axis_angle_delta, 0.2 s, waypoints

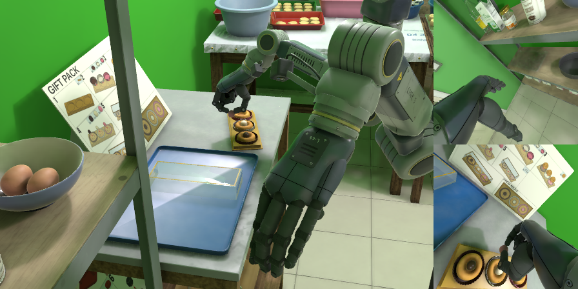R 296 -546 66, 0 0 -100, 79 -62 0, 5, tips 18 32 107, 18 59 108, 7 45 63, -10 43 56, -22 42 50. L 593 208 303, 0 0 -100, -94 -34 0, 96, tips 15 12 123, 21 -106 124, 4 -106 125, -13 -107 122, -28 -104 102. Base. Camera 881 632 726, -36 -79 -50, -90 43 -4

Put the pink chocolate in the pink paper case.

right position: -3.8 -3.8 -0.2; rotation: -0.39 0.91 -0.14 0.2; gripper: 0.0; thumb: 0.0 0.7 -0.4; index: 0.1 -0.8 -0.4; middle: 0.0 -0.1 0.0; ring: 0.0 0.0 0.0; little: 0.1 -0.1 0.0
left position: 0.0 0.0 0.0
base: 0.0 0.0 0.0
